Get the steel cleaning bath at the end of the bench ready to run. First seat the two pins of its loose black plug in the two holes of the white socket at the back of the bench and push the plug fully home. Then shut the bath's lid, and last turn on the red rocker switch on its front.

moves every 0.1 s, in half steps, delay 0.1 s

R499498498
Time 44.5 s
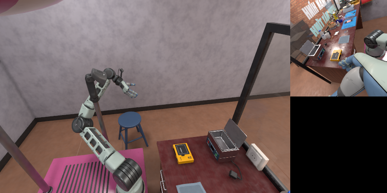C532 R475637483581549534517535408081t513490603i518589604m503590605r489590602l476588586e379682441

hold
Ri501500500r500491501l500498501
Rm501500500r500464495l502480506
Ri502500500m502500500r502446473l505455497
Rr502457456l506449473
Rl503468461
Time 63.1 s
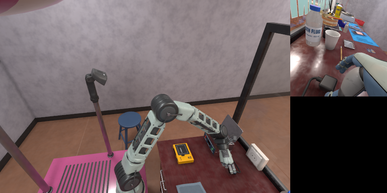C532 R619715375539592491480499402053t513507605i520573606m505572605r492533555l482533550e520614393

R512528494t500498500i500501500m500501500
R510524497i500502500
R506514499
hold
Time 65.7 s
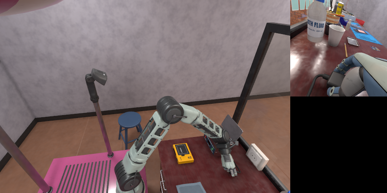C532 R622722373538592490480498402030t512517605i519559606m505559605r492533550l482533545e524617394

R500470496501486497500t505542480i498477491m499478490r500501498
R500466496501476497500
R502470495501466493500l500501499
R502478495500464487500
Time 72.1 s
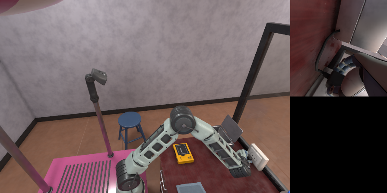C532 R651717390588546511486502599030t514517604i521559605m507559606r491536547l482536543e538625384

R500494500495500498500
R500496500493500499500
R498494501492498497500
hold
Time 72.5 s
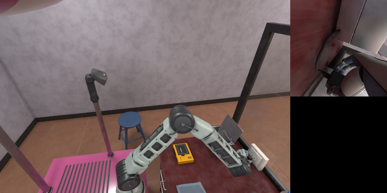C532 R650716390588546510486506599030t514517604i521559605m507559606r491536547l482536543e537624385

R498496501495498498500
R499496503493498499500
R504496503
R506496499
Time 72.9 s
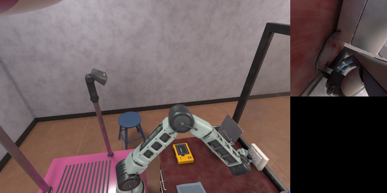C532 R650716391588546509485510598030t514517604i521559605m507559606r491536547l482536543e537624386

R506498499
R507498501
R507500501
R507500501
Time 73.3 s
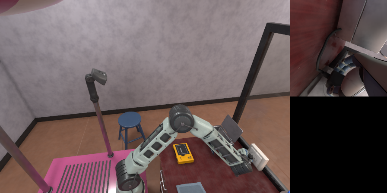C532 R652716391588546509485511598030t514517604i521559605m507559606r491536547l482536543e538625386

R509502500
R509502500t500542480i496478492
R509500500
R497496499
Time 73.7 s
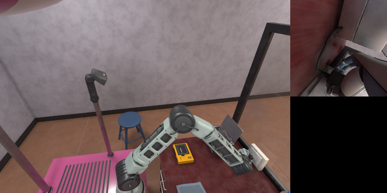C532 R653716391588546509485510598029t515517604i520560605m506559605r491536547l482536543e539625386

hold
hold
hold
hold
